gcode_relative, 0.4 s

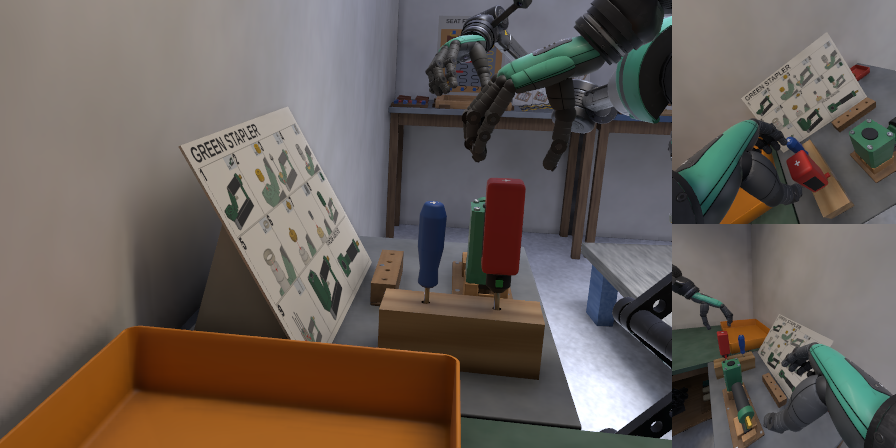R 422 -221 1094, -1 63 -78, 88 37 29, 74, tips 15 2 124, 21 91 126, 4 91 126, -13 92 121, -27 90 109. L 506 203 1060, 7 -11 -99, -93 36 -10, 61, tips 15 -9 124, 21 -85 125, 4 -85 125, -13 -86 121, -28 -87 110. Base. Camera 805 917 1186, -13 -95 -27, -99 13 2

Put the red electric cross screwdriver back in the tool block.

T1 G91 G1 X0.0 Y0.0 Z0.0 A0.0 B0.0 C0.0 S74.0
T2 G91 G1 X-33.6 Y32.3 Z49.2
